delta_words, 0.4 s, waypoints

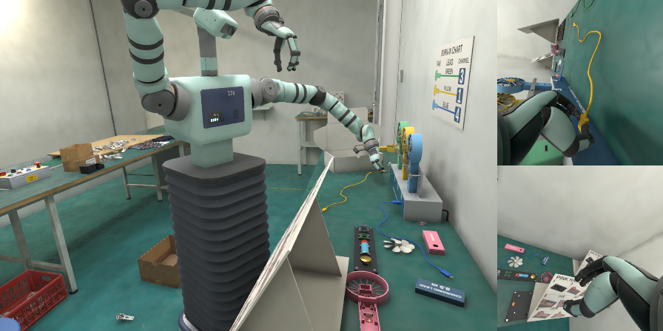R 96 -29 806, -1 100 0, 55 0 -84, 35, tips 12 15 104, 18 63 106, 4 63 105. L 566 432 1291, 49 86 -18, 36 -1 93, 5, tips 17 -26 91, 15 -49 92, 6 -38 52. Base. Camera 485, -2 27 96, 100 7 0

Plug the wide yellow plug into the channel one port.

R right 0 tipaway 0 close 1t500500500i500500500 L right 9 down 19 near 2 tipaway 1 close 5t500480488i504518487m500500500 B500500500
